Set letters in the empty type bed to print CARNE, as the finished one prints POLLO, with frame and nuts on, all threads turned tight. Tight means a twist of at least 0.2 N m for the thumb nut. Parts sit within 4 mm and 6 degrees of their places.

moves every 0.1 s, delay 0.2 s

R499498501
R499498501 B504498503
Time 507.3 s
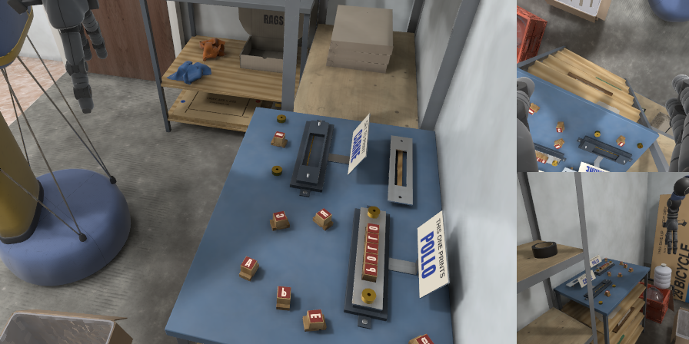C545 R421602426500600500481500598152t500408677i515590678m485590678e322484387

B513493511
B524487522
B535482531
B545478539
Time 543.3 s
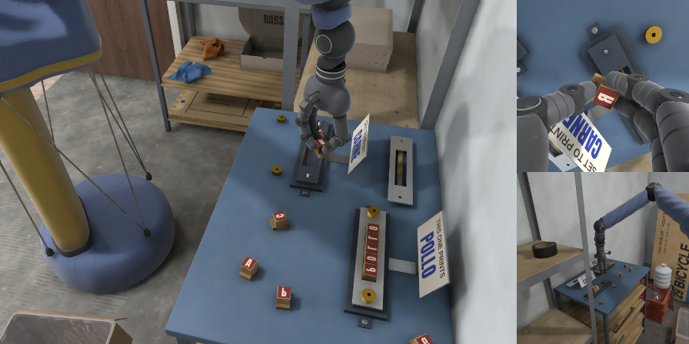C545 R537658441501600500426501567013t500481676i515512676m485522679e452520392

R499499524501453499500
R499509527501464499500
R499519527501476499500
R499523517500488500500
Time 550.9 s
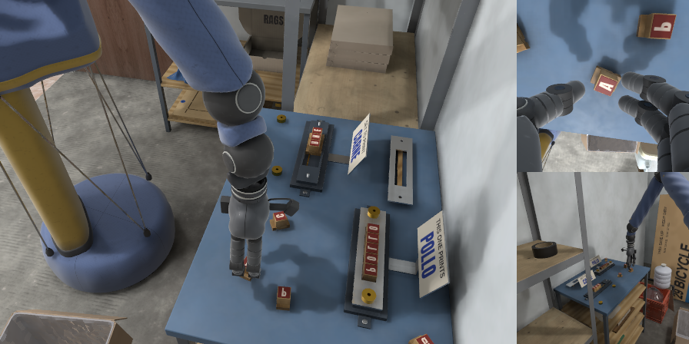C545 R496671372499600500488500401039t500468676i515530678m485530678e437493400

R499509500t500505499i500496499m500495499
R498505501t500501500i500499500m500498500
R499501501t500505499i500495499m500495499
R499499500t500499501i500501501m500502501
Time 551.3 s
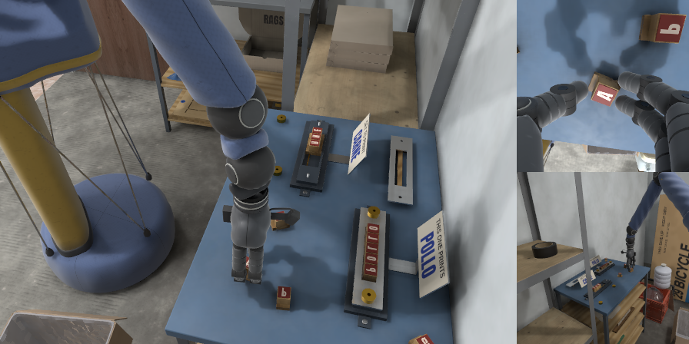C545 R497676372499600500488500401031t500472676i515526678m485526678e439497398

hold
Rt500502501i500498501m500497501
Rt500510500i500490500m500495500
Rt500510500m500494500
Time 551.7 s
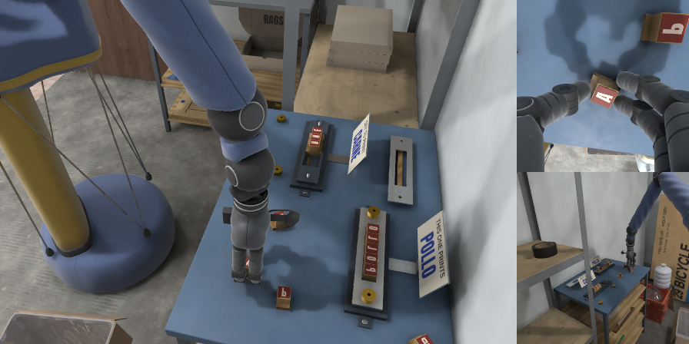C545 R496677372499600500488500401029t500474676i515525678m485525678e439497397

Rt500505500i500494500m500494500
Ri500499499m500496498
Rt500505497i500498498m500492497
Rt500510495i500494497m500489495
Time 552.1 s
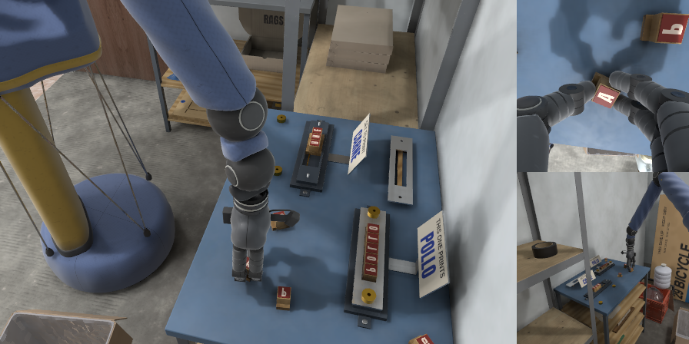C545 R497677372499600500488500401017t500480677i515516678m485522680e439497397

Rt500512495i500493497m500489496
Rm500488496
Ri500497499
Rt500507498i500500501m500490497
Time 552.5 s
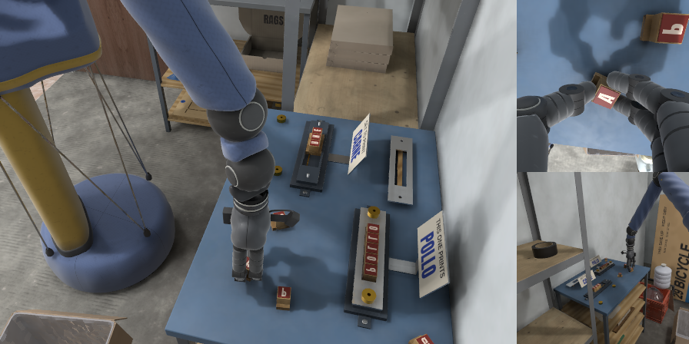C545 R497677372499600500488500401014t500481676i515513676m485522678e439497397

hold
hold
R499486501
R499473501
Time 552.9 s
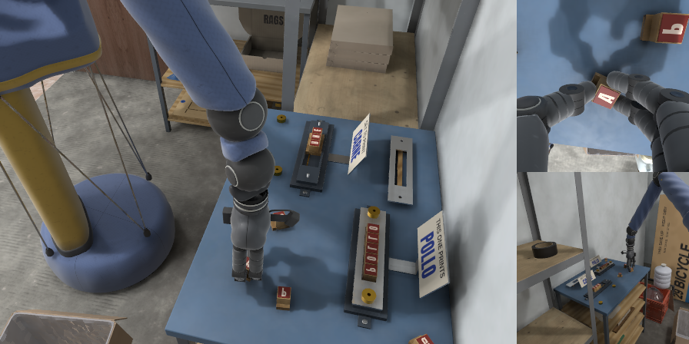C545 R496677372499600500488500401014t500481676i515514677m485522679e439497397

R501461505500503499500
R504457512500507500500
R511466525500513501500
R517480538500519501500t500508497i500498499m500489496
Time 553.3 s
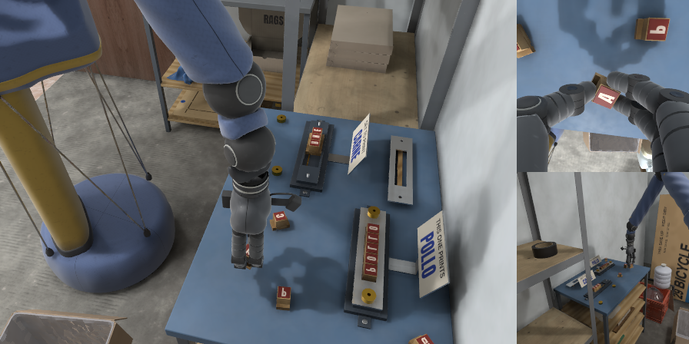C545 R497665373500600500484500401014t500481676i515514677m485522679e435490401

R521492544500522501500t500509496m500488496
R522497546500523501500t500510496i500497499m500487496
R521499547500523501500i500497499
R521498547500523501500
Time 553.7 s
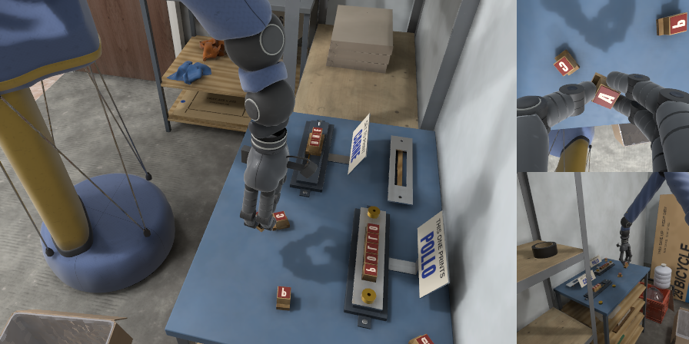C545 R505657390499600500456499410014t500481676i515513677m485522679e434485404

R521498548500523501500
R522498548501523501500
R522499547501523501500
R521499546501523501500
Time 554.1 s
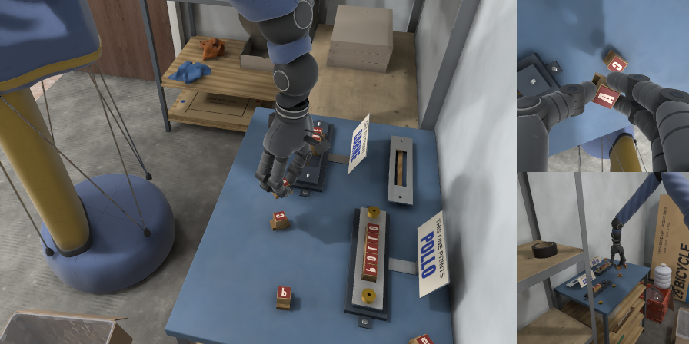C545 R515657411497600500428498431013t500482676i515513677m485522679e439490403

R521498547500523501500
R521498547500522500500
R521498546501521500500e524522503
R521500544501519500500e526521507
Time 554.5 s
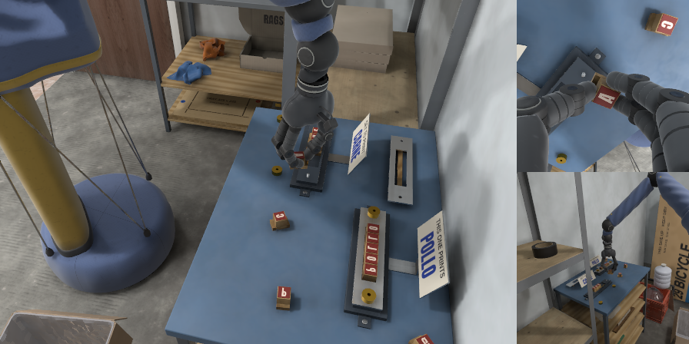C545 R525658432496600502408497460013t500482676i515513677m485522679e447498402

R517510538501513500500
R512521528
R506524515
R501521505500501499500
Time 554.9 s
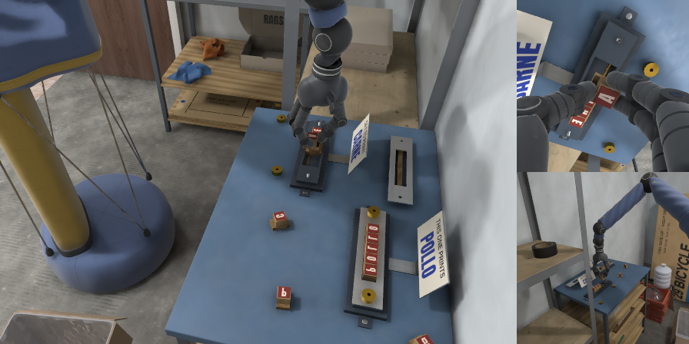C545 R534661450496600503401497483013t500482676i515513677m485522679e458507405

R498513500
R497506500t500508497i500499499m500488496
R498502500t500506498i500501500m500489496
R499500500
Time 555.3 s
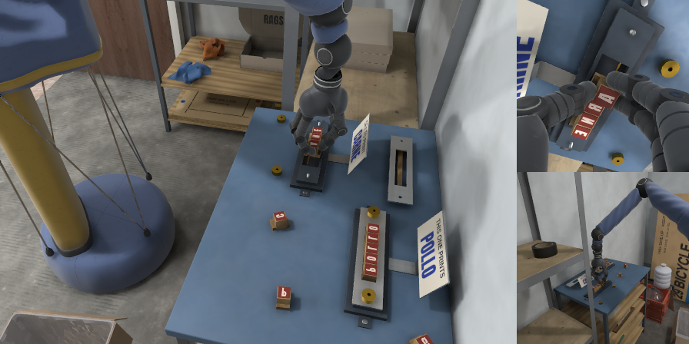C545 R535670452496600503401497484013t500482676i515513677m485522679e464514406

hold
Ri500499500
hold
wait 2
R499500503
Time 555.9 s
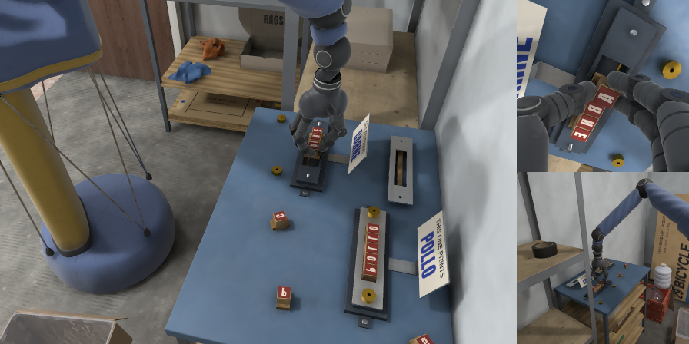C545 R535670452497600504401497484014t500481676i515514677m485522679e464514405

R499502504499499499500
R499502503
R499501502499500500500
R499502501
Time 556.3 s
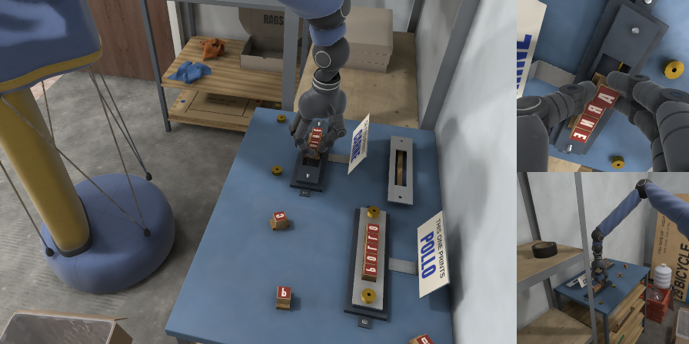C545 R535672453497600503401498483014t500481676i515513677m485522679e465515406

R499503500
R499504500
R499503501
R499502501
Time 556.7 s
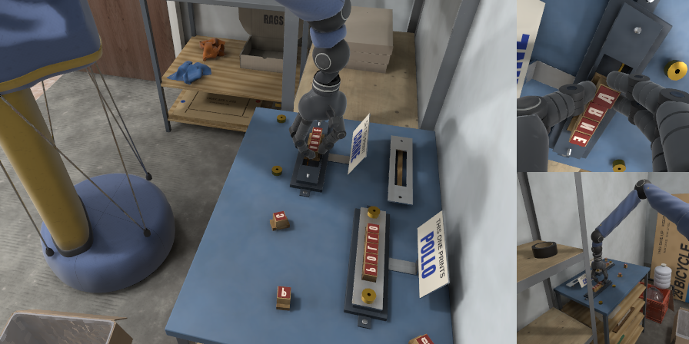C545 R536673453497600502401497483014t500481676i515513677m485522678e466516407

R498501501
hold
Rt500507497
hold
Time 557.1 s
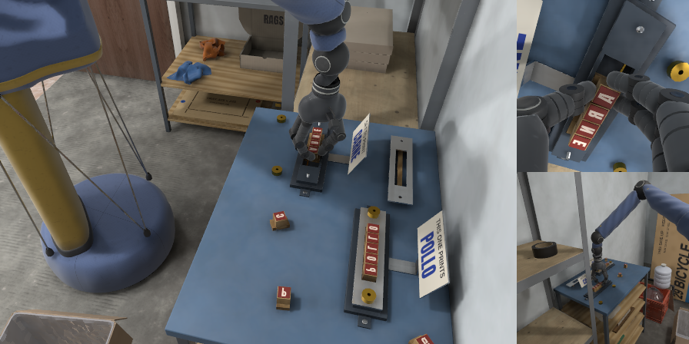C545 R536675454497600502401497483014t500481676i515513677m485522678e467517407

hold
Rt500504499m500494498
Rt500500501m500500501
Rt500498500i500502500m500502500
Rt500497500i500503500m500503500
Rt500496499i500505500m500504499
Rt500496500i500505500m500504500
Ri500506501m500501500
Ri500506501m500499500
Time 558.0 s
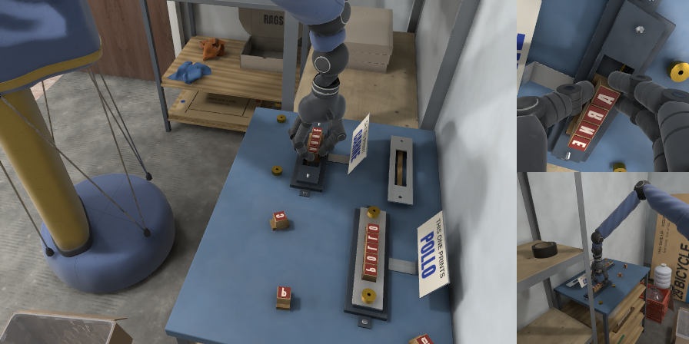C545 R536675454497600502401497483020t500478676i515516677m485525679e467517407

Rt500499500i500505501
hold
Rt500499500
hold
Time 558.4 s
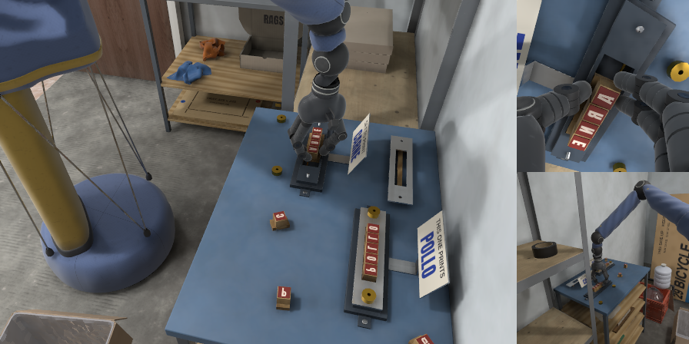C545 R536675454497600502401497483026t500475676i515522677m485526678e467517407

hold
R499488500t500494500i500507500m500505499
R498476499
R495467492500498500500
R490466482500496500500m500502500
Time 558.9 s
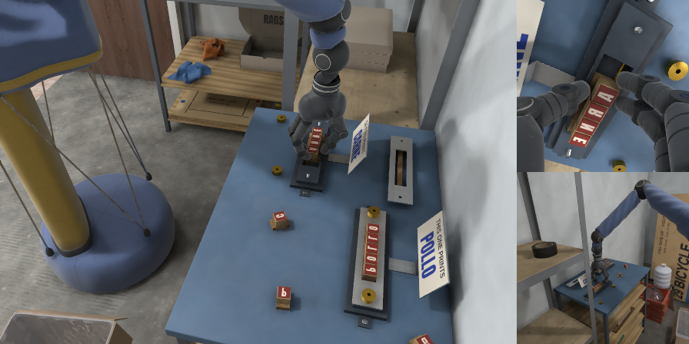C545 R536672453497600502401497483032t500472676i515526678m485527678e466516407

R484477469500493499500t500499500e476482491
R480490461500490499500e477486490
R479496457499489500500
R479498456499489500500
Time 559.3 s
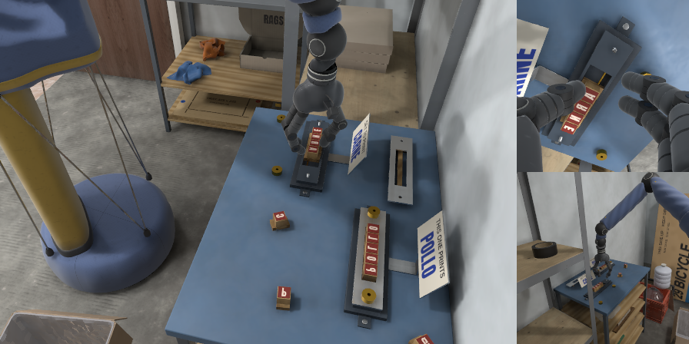C545 R531661443498600502403499475039t500468676i515530678m485530678e456506403

R479499456499489500500
R479499457499489499500
R478498457499490499500
R479499457499490499500
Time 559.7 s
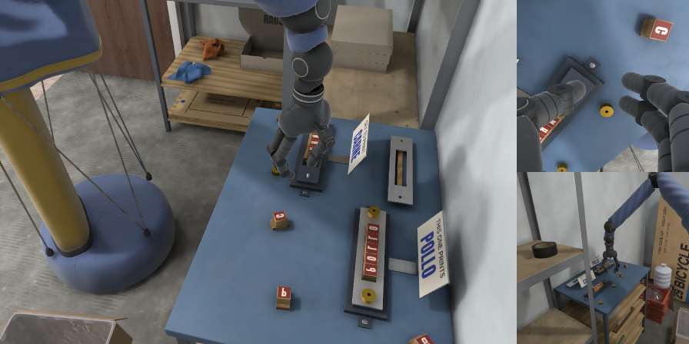C545 R522661423498600501409499459039t500468676i515530678m485530678e445500400

R481507462499490499500
R484515469500492500500
R491518482500496500500
R496517493499498500500
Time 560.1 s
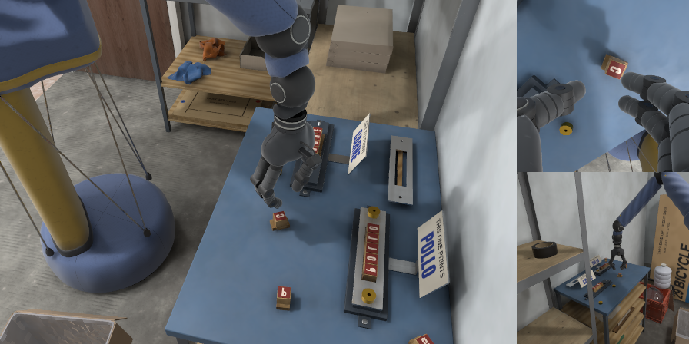C545 R514663405500600500416500446039t500468676i515530678m485530678e438496398

R498511500
R498504502
R498500501
hold
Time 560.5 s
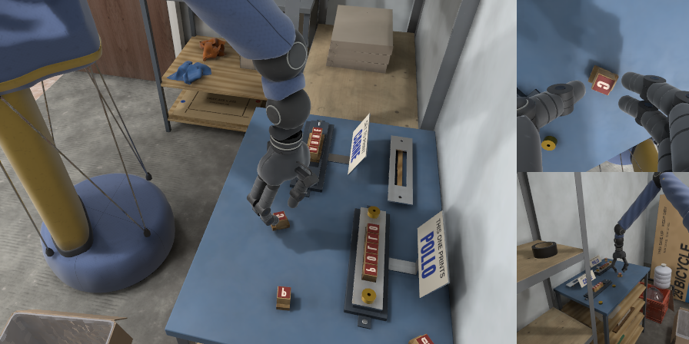C545 R512670402499600500418500443039t500468676i515530678m485530678e439500396

hold
hold
R501503500t500504500i500496500m500496500
R501508499
R500510499t500501500i500501500m500501500
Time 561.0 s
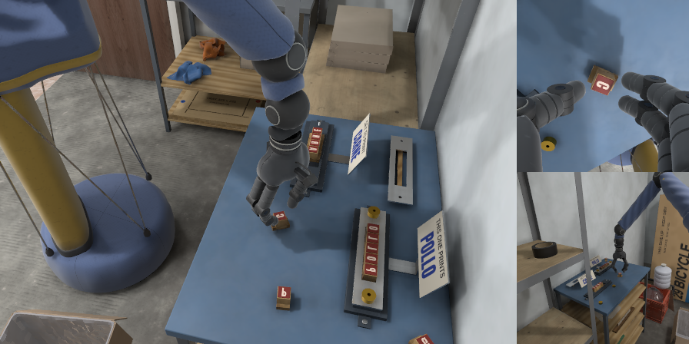C545 R512670402499600500418499443039t500468676i515530678m485530678e439500396

R500511500t500503499i500498500m500498500
R500509500t500501500
R499505500t500504499i500497499m500497499
R498502501t500507498i500494499m500494499
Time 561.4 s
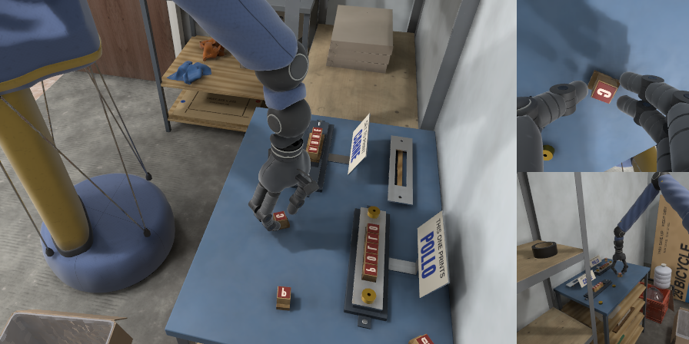C545 R513675401499600500418499443035t500471676i515529678m485529678e442504395

Rt500511497i500492498m500492498
Rt500499501i500501501m500500501
Ri500500501
Ri500493502
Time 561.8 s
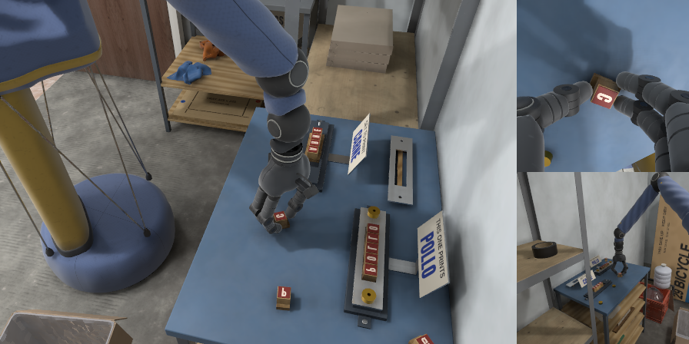C545 R513677401499600500418499443022t500478674i515523677m485523677e442506394

Rt500502500i500498500m500498500
Rt500508498i500496499m500494499
Rt500506500i500495500m500493500
Rt500503501i500496501m500496501
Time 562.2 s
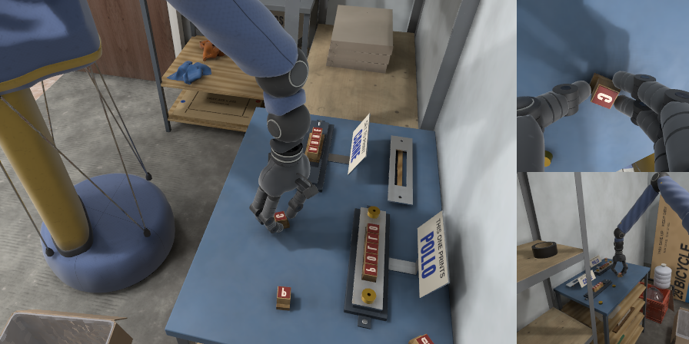C545 R513677401499600500418499443025t500475676i515519678m485525678e442506394

Rt500497501m500501500
Rt500502499i500500499m500498499
Rt500507497i500497497m500494497
Rt500512496i500494497m500491497
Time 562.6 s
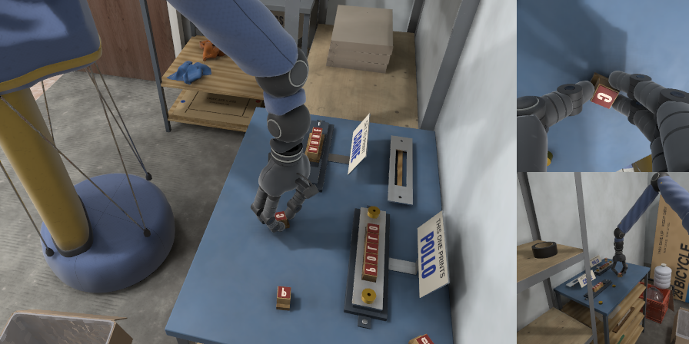C545 R513677401499600500418499443018t500478677i515516678m485522679e442506394

Rm500490497
hold
Rt500509497m500488497
Rt500507498i500498500m500489497
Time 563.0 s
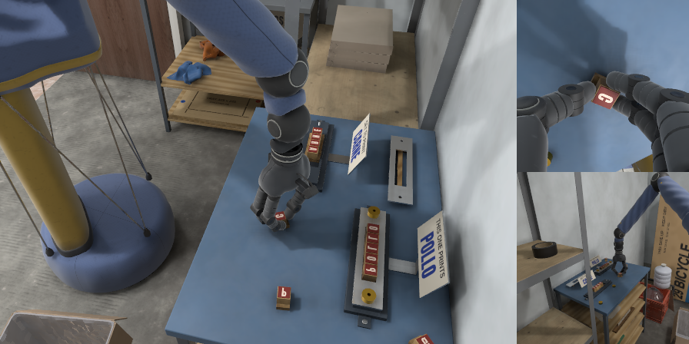C545 R513677401499600500418499443014t500481675i515513676m485522678e442506394

Rt500505498i500499500m500491497
R499496501t500506498
R499487501
R499476501500501499500
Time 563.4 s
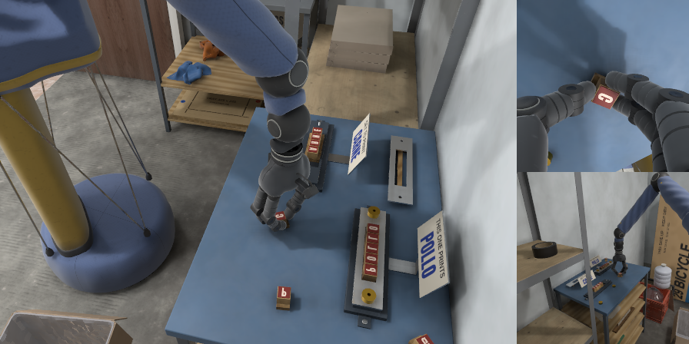C545 R513677401499600500418499443014t500481676i515512676m485522678e442506394

R501465503500502500500
R503459508500504500500
R509465521500508501500m500491497
R515476533500511502500
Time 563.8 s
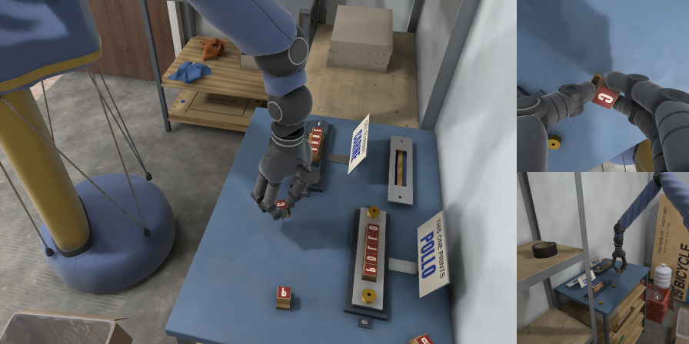C545 R514666402500600500416500445014t500481676i515512676m485522678e439499396

R519488540500513502500t500508497m500490497e519509505
R520496543500513502500t500509496i500498499m500489496e523515504
R519499544501512501500t500510496i500497499m500488496e524519503
R519499544501512501500
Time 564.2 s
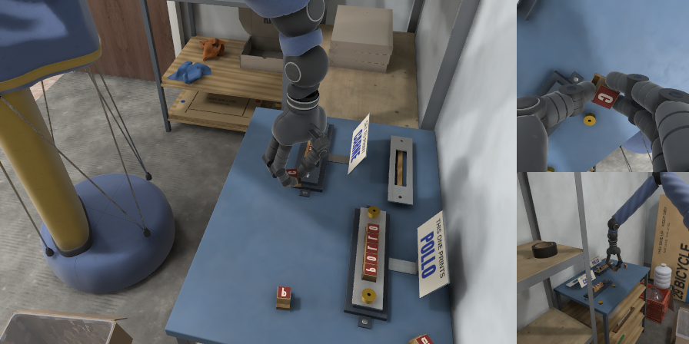C545 R521657417498600500408498461014t500481676i515512676m485522678e440496400

R519498544501513501500
R518500542501512501500
R514511535500507500500
R510521524500503500500
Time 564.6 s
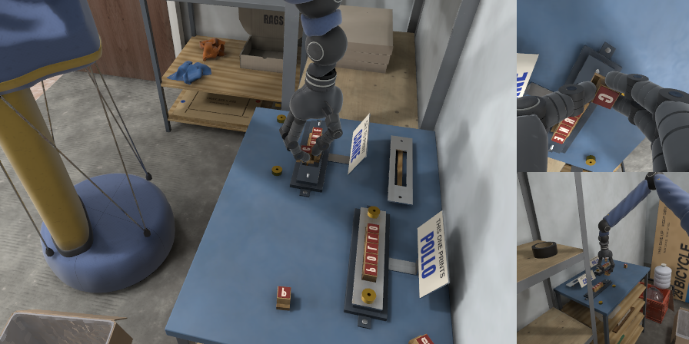C545 R530658437496600502402496479013t500481675i515512676m485522678e450502402

R505524513
R500519503e511516500
R497512500t500508498i500499500m500489497
R498505501t500507498m500490497
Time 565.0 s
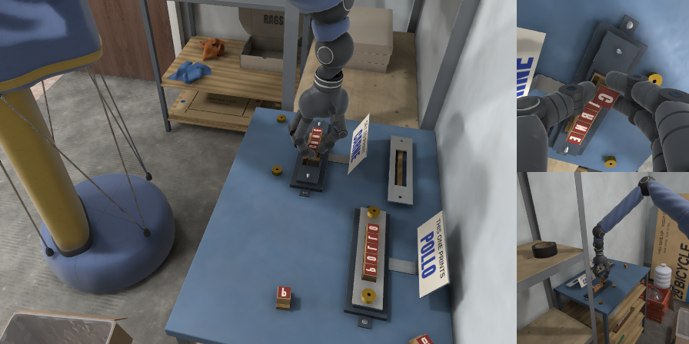C545 R534667446495600501401495484013t500481675i515512676m485522678e461511404

R498502501t500506498i500500501
R499501500i500499500
hold
hold
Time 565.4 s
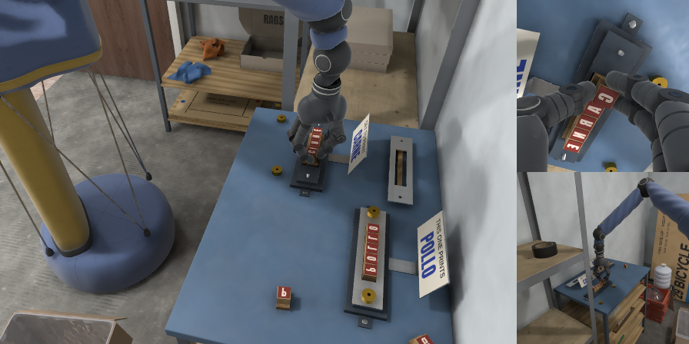C545 R534670446495600502401496483014t500481676i515512677m485522678e462513404

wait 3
R498498500
hold
hold
R499498503
R500499505499500500500
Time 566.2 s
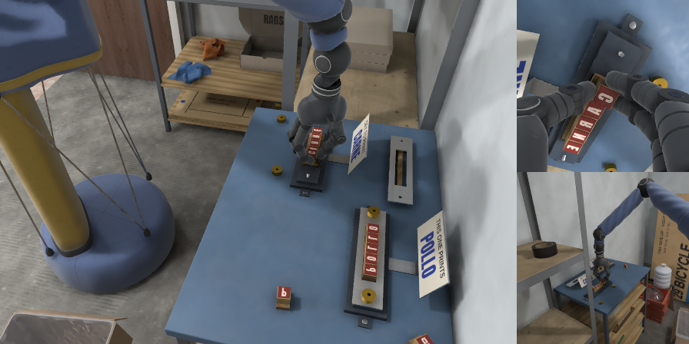C545 R534671446495600502401496483014t500481676i515512677m485522678e462514404

R500500504
R500501502
R499502500
R498503500
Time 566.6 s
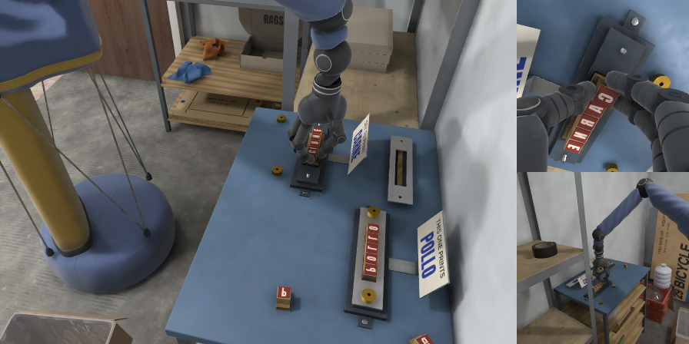C545 R534671447495600501401495483014t500481676i515512677m485522678e463514405

R499503500
R499503500
R499502500
R499501500
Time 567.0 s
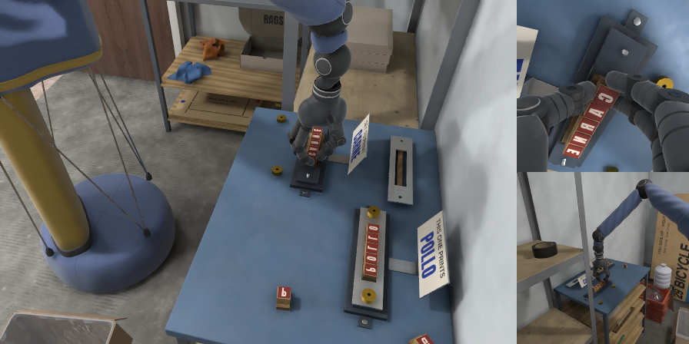C545 R534673447495600501401495483014t500481676i515512677m485522678e464515405

hold
hold
R498498501
hold
Rt500505499m500492498
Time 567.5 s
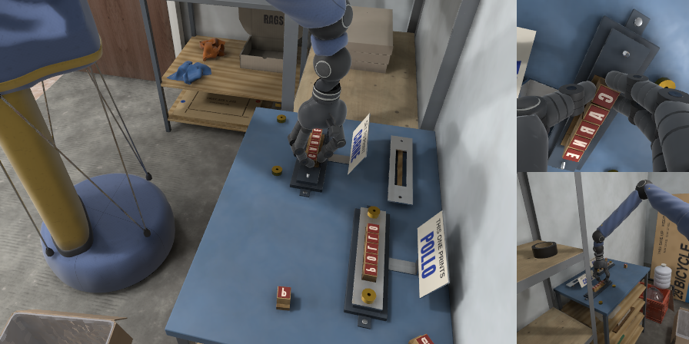C545 R534674447495600501401495483014t500481676i515512677m485522678e465516405

Rt500502500i500500499m500497500
Rt500499500i500501500m500501500
Rt500498499i500503500m500502499
Rt500497499i500504500m500503499
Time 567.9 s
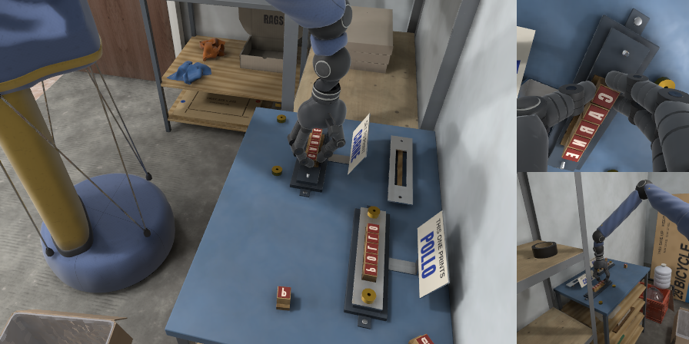C545 R534674447495600501401495483014t500480676i515512677m485522679e464516405

Rt500496500i500505501m500504500
Rt500495501i500509501m500504500
Rt500497501i500508501m500501500
Rm500498500
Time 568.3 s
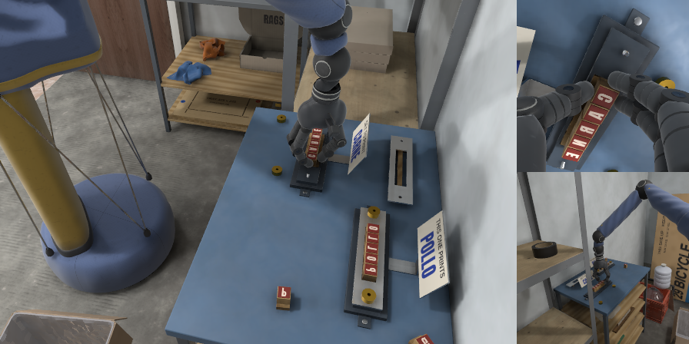C545 R534674447495600501401495483020t500477676i515516677m485525678e464516405

Ri500503500
Ri500502500
hold
hold
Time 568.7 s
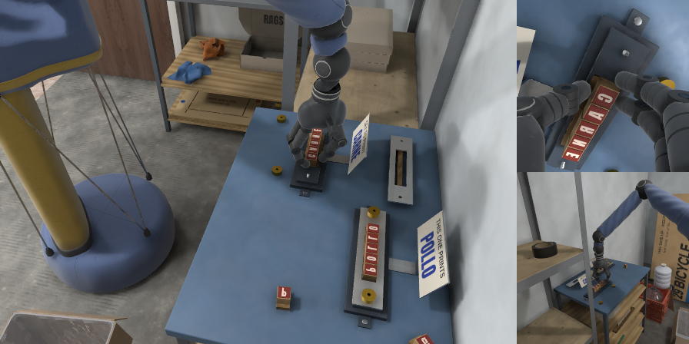C545 R534674447495600501401495483027t500474677i515524678m485525678e464516405

R499486500
R499473500
R500461501500502500500
R503455501500504500500
R517458500499506499500
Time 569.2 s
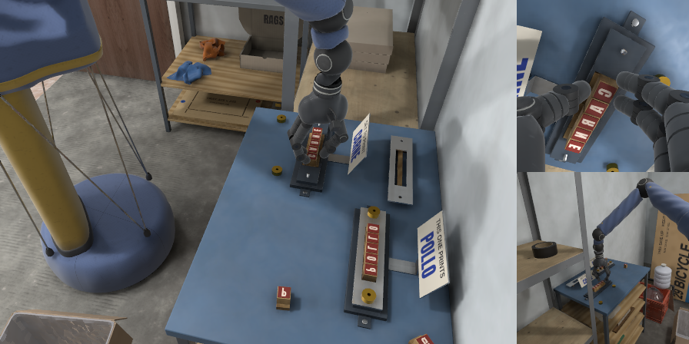C545 R534669447495600501401496483028t500474677i515525678m485525678e462512405

R532468498499507499500t500496500i500504500m500504500
R544483497500508500500t500487500i500512500m500512500
R549494497500509500500t500479500i500520500m500520500
R549499497499509499500t500482500i500518500m500518500
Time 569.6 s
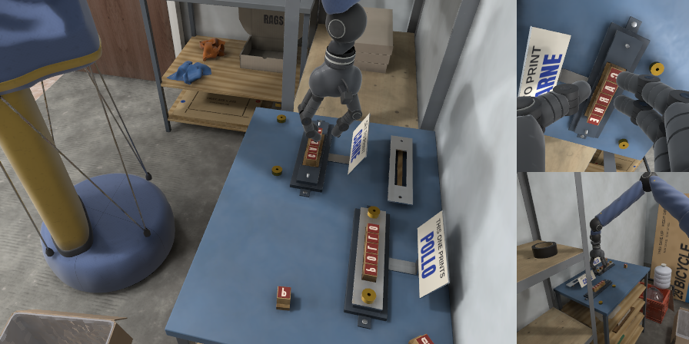C545 R542652447497600501400497492029t500474677i515525678m485525678e460505408

R549498497499509498500i500512500
R549497497499509498500t500495500
R549499497499509497500
R545507497499509497500
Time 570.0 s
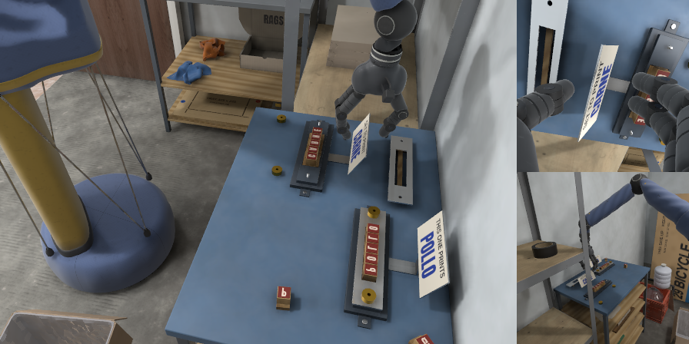C545 R565651445497600501400497506067t500454677i515544678m485544678e472508418

R539516496500508498500m500501500
R526529497500507498500
R511538498499506498500
R502534499499504498500
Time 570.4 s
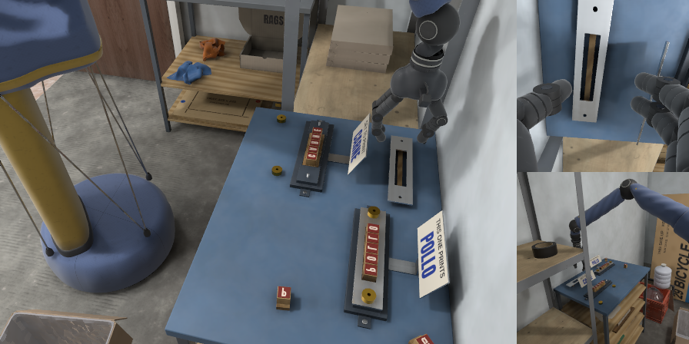C545 R585655444498600501402498519071t500452677i515546678m485546678e486516430

R498524500
R497513500
R498505501
R498501501
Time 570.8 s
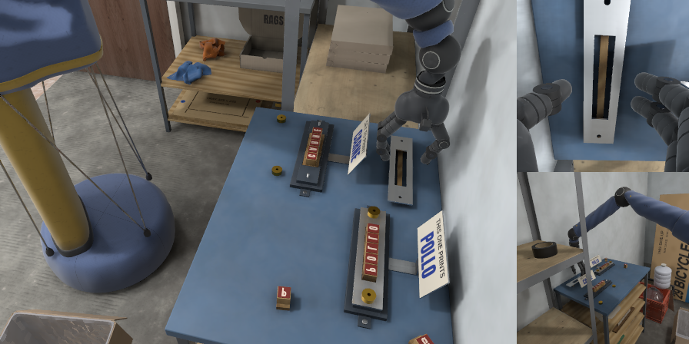C545 R589670444499600500403499525071t500452677i515546678m485546678e491525432

hold
hold
hold
R499503503t500502500i500499500m500498500
